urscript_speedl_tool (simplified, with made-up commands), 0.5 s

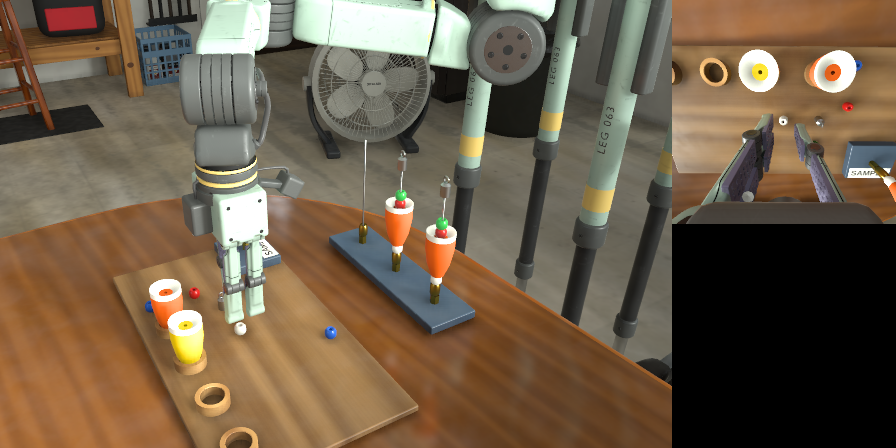R -112 436 599, 0 100 0, -51 0 86, 27. Base. Camera 1258, 0 49 87, 100 -1 0

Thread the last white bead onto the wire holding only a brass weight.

speedl(in_tool([0.000, 0.000, 0.062, 0.00, 0.00, 0.00]), a=5)
rq_move(203)
set_base([0.000, 0.000, 0.000])
